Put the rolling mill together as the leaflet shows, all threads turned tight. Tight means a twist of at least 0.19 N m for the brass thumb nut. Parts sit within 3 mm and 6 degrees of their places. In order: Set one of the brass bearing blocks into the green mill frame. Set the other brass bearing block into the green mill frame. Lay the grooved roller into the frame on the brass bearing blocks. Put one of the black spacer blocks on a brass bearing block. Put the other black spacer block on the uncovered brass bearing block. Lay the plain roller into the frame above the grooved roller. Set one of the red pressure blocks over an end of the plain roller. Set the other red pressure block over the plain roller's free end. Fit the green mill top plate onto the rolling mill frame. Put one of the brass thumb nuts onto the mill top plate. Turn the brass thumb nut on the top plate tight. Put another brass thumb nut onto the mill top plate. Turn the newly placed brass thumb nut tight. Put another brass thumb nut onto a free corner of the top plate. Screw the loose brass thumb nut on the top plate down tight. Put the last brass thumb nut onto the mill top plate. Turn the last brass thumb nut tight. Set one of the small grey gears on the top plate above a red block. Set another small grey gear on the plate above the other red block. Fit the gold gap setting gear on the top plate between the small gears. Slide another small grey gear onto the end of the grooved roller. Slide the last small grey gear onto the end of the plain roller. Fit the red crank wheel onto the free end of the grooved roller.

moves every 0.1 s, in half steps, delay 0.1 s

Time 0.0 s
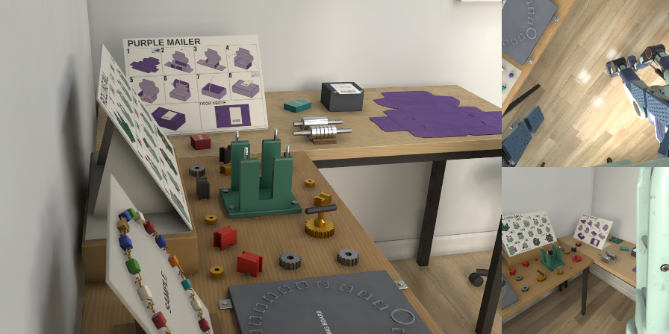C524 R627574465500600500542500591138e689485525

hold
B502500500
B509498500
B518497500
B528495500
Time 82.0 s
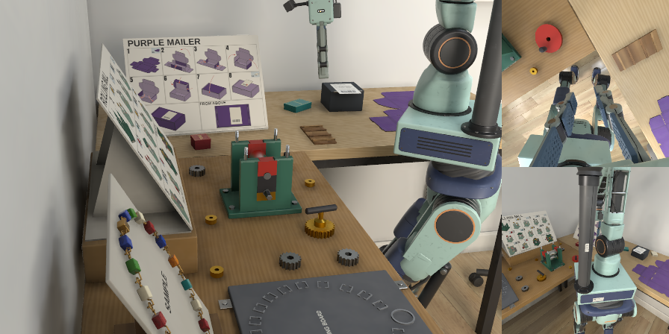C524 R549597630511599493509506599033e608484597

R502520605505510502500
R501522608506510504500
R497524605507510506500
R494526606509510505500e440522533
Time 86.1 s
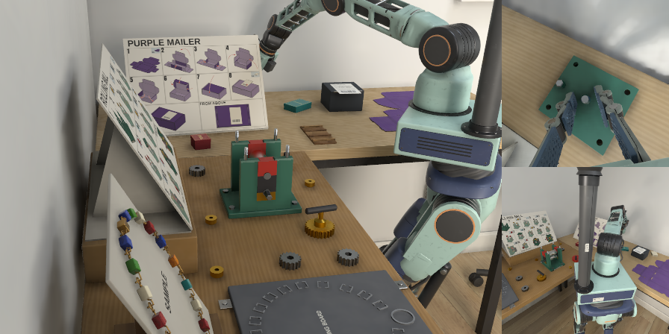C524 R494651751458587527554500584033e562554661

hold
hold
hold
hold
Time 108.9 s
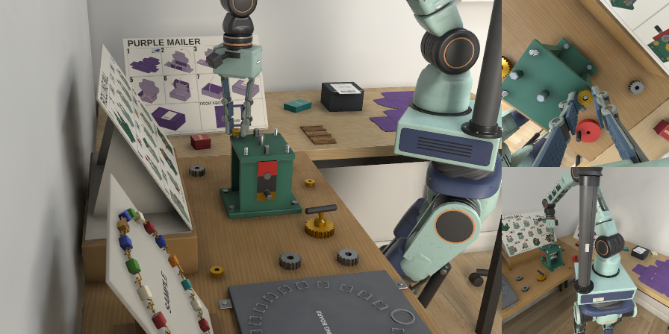C524 R494616563501600500410501544024e566500585

R499504498500608500500
R499504498500610500500e509498468
R499504498498610501500
R499504498500608500500
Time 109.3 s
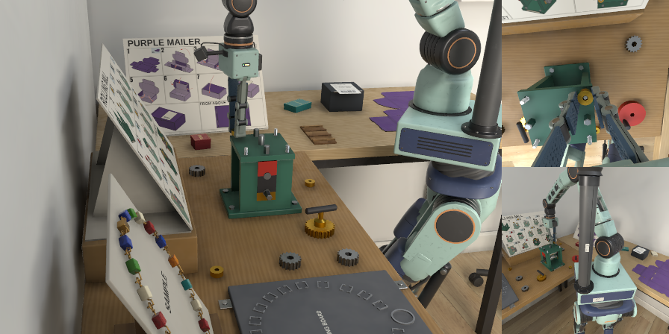C524 R494616563500600499472501596024e567499579

R499504498500610500500
R499504498498610501500
R499504498498610501500
R499504498500610500500
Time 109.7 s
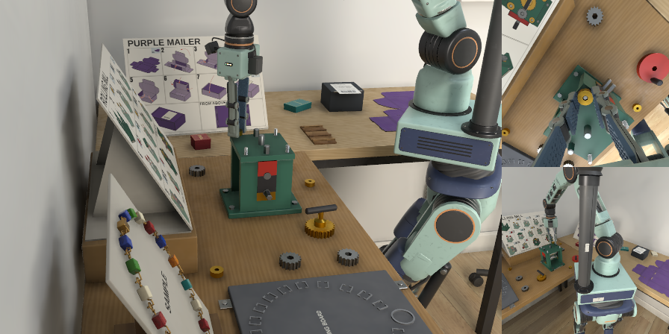C524 R494616563500600500559500580024e569500573

R499504498500610500500
R499504498498608501500e506508467
R499504498498608501500
R499504498500610500500
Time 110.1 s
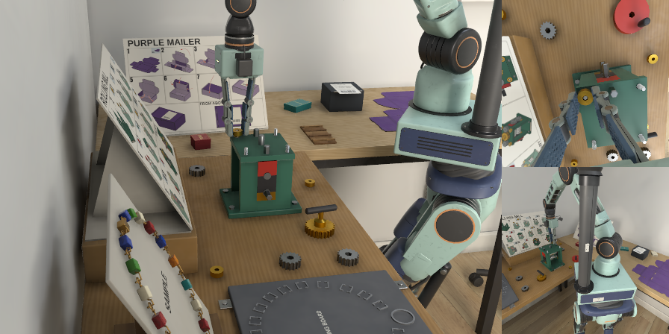C524 R494616563499600500598501522024e570501568

R499504498500608500500
R499504498500600500500
R499504498500562500500
hold
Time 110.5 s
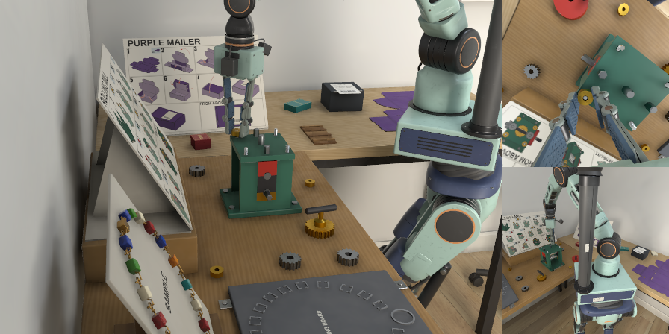C524 R494616563499600501584501446024e571502561

hold
hold
R499504498500500500510
hold
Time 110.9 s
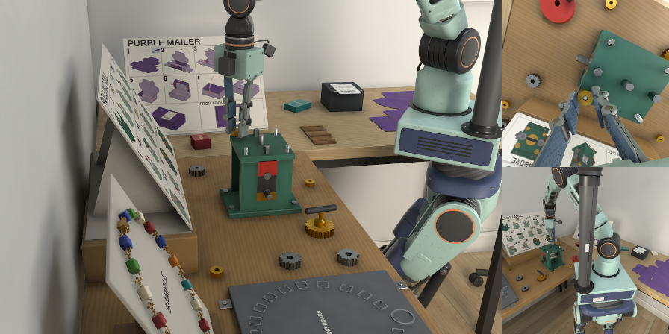C524 R494616563499600501579501438024e571503561

hold
hold
R500500500500480500500
R500500500500442500500
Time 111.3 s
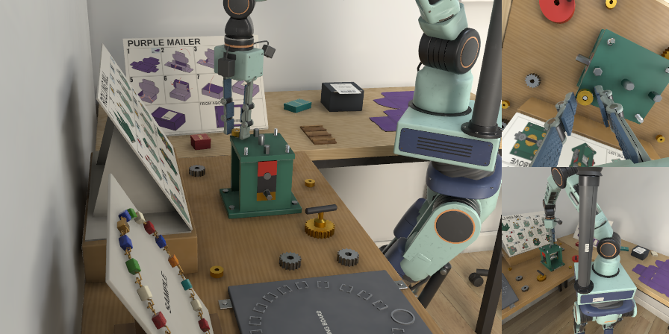C524 R494616563499600501579501438034e571503560

R500500500500412500500
R501500502500398500500
R500500500500394500500
R500498500500394500500
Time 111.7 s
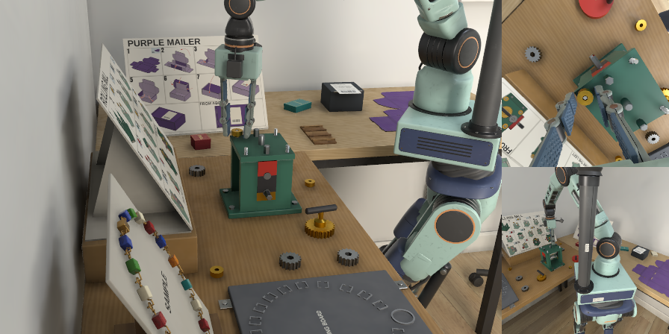C524 R494616563499600501600501493034e570501566

R500498500500392500500
R500500500500392500500
R498500501500392500500
R500498500500394500500e496496521
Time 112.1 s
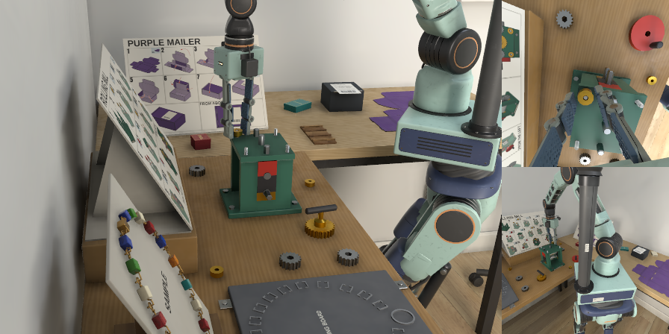C524 R494616563499600500573500568034e569500572

R500498500500392500500
R500500500500392500500
R498500501500392500500
R500500500500392500500
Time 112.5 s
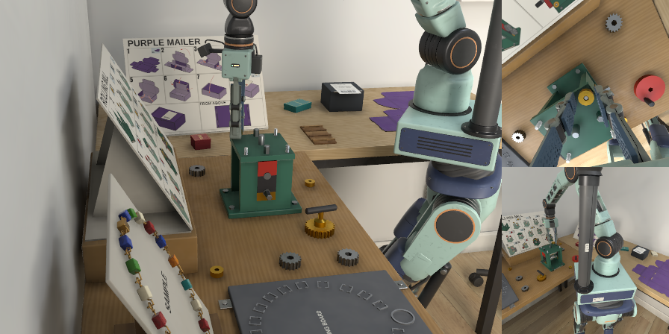C524 R494616563500600500501500600034e568499577

R500500500500392500500
R500500500500392500500
R500500500500390500500
R500500500500390500500
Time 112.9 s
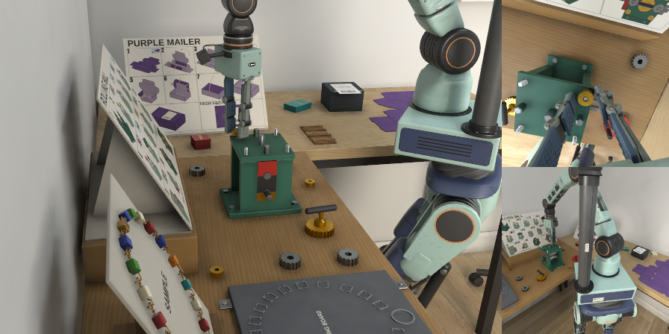C524 R494616563500600499427501569034e566499583

R500500500500394500500
R500500500500392500500
R500500500502392499500e496502517
R500500500502392499500
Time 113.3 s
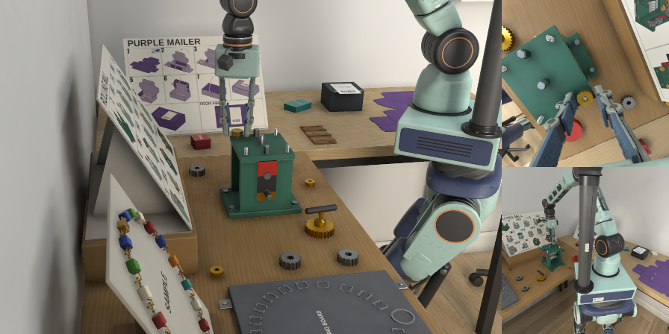C524 R494616563501600500400501492034e565500589

R500500500500394500500
R500500500500392500500
R500500500500396500500
R500500500500402500500
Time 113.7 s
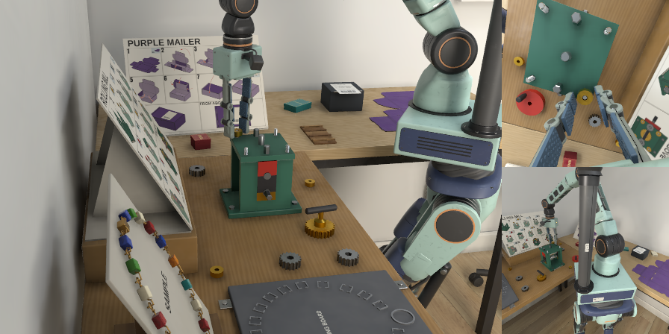C524 R494616563501600501438501422034e563501594

R501500502500428500500
R500500500500468500500
hold
R500500500500500500500
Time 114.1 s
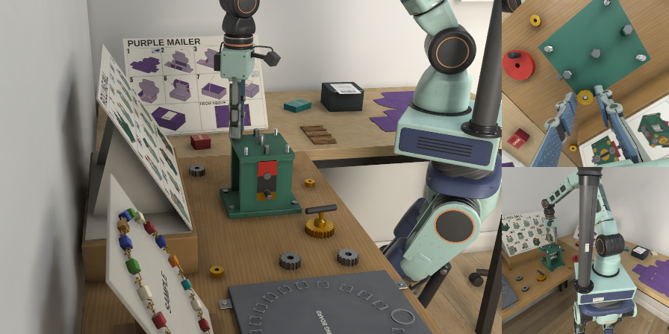C524 R494616563500600501485501401034e562502598

R500500500500500500485
R500500500
hold
hold
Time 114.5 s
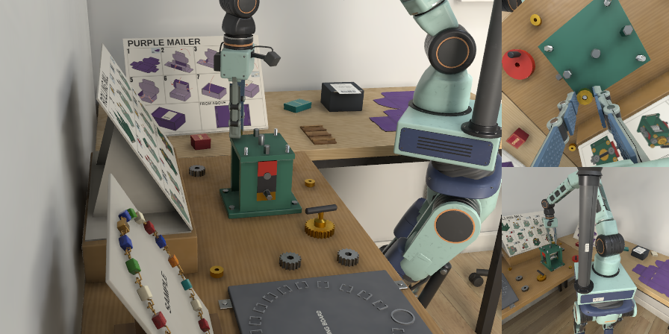C524 R494616563500600501486501401025e562502598

hold
hold
R500500500500522500500
R500500500500558500500
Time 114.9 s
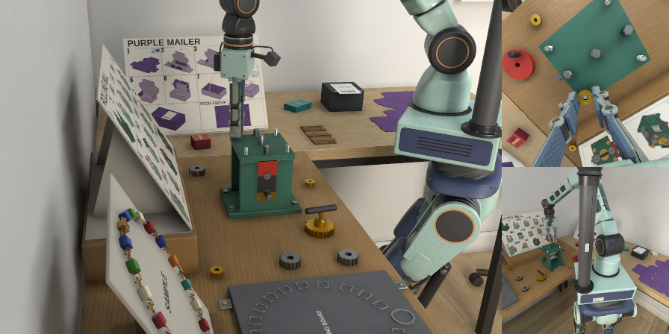C524 R494616563500600501484501401024e562502598

R500500500500588500500
R499500498498602501500
R499500498498606501500
R499500498500610500500
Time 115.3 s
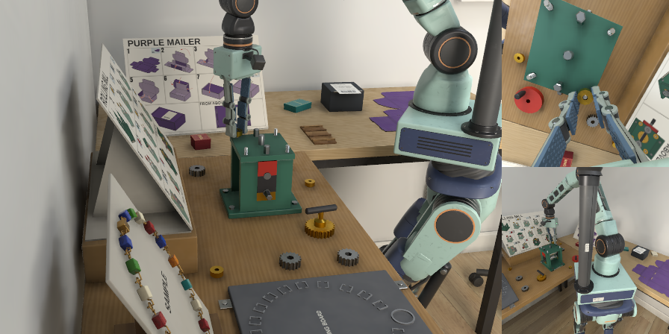C524 R494616563501600500426501432024e563501594

R499500498500610500500
R499500498498610501500e511494469
R499500498498608501500
R499500498500606500500
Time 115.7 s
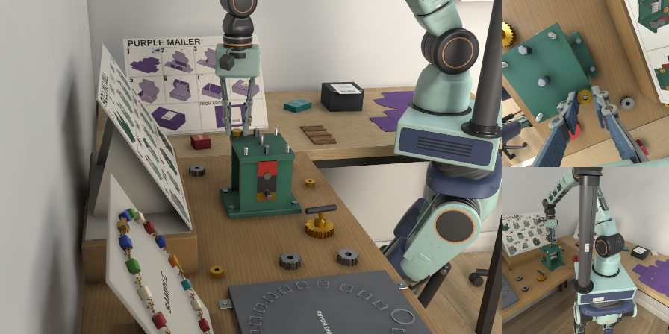C524 R494616563501600499400501509024e565500588

R499500498500608500500
R499500498500608500500
R497500499500608500500
R497500499500610500500
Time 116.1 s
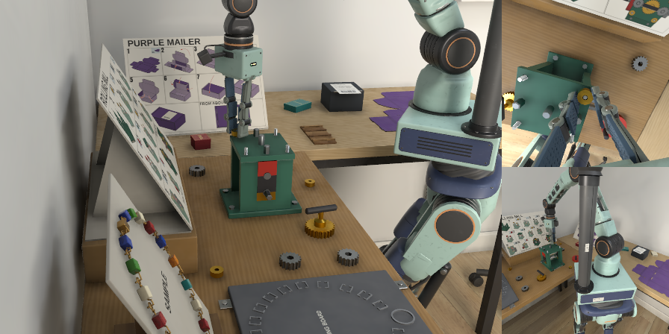C524 R494616563501600499439501579024e567499583

R497500499500606500500
R497500499500608500500
R497500499498608501500
R497500499500608500500
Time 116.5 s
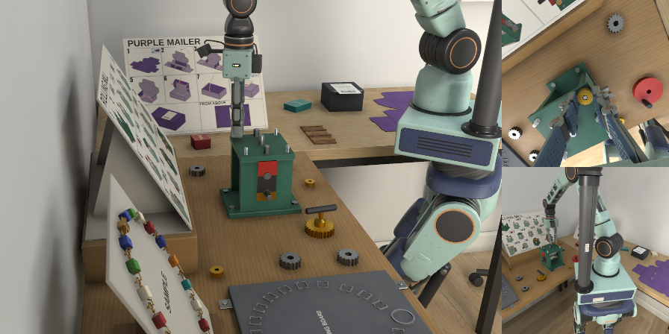C524 R494616563500600499517500599024e568499577

R497500499500608500500
R498500501501608502500e509502468
R498500501501608502500
R498500501500608500500
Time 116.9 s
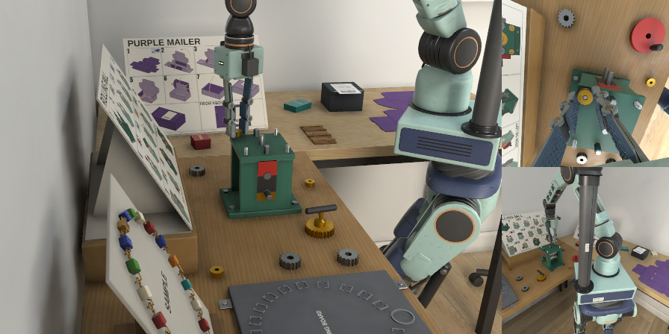C524 R494616563500600500583500555024e569500571

R498500501500610500500
R498502501500608500500
R500502500500604500500
R500502500500598500500e505510465
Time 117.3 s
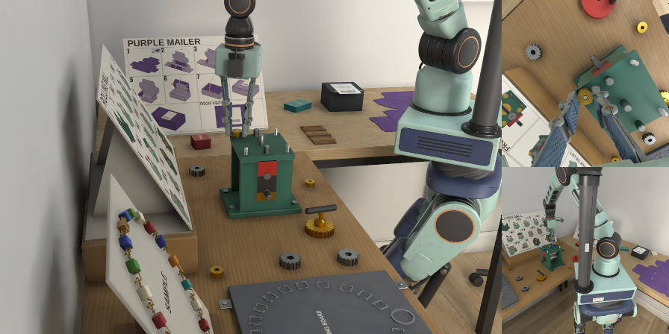C524 R494616563499600500597501476024e570501565

R501502502500574500500
R500502500502534499500
hold
hold
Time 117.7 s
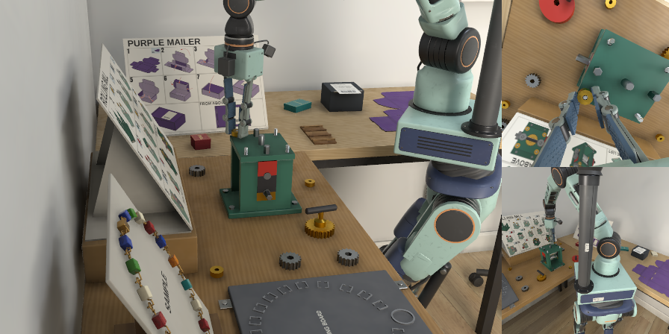C524 R494616563499600501578501438024e571503560

R501500502500500500510
hold
hold
R500500500
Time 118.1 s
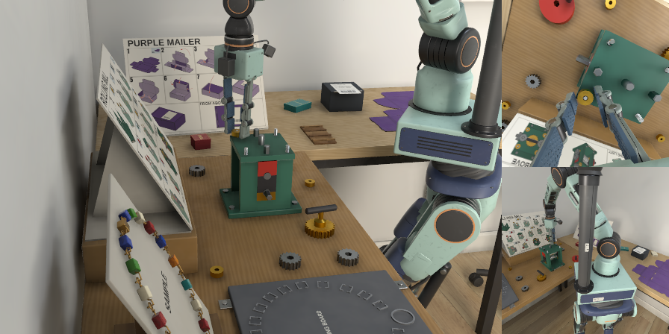C524 R494616563499600501578501438035e571503560

R499500498500492500500
R500500500500460500500
R500500500500424500500
R500500500500404500500
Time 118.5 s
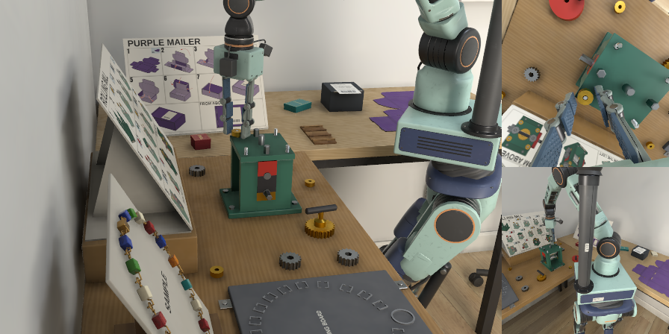C524 R494616563499600501589501455034e571502561

R500500500500396500500
R500500500500392500500
R500500500500390500500
R500500500500390500500
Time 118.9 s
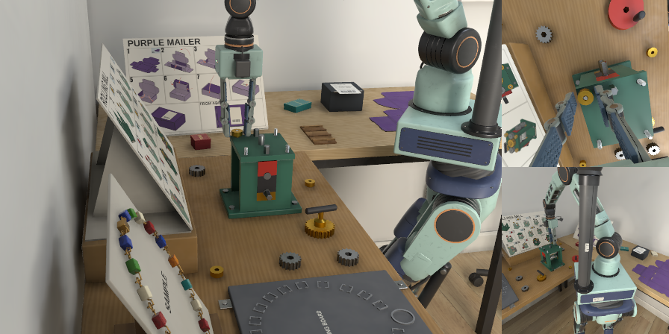C524 R494616563499600500595500532034e570501568

R500500500500392500500
R500498500500392500500
R500498500500394500500
R498500501500394500500
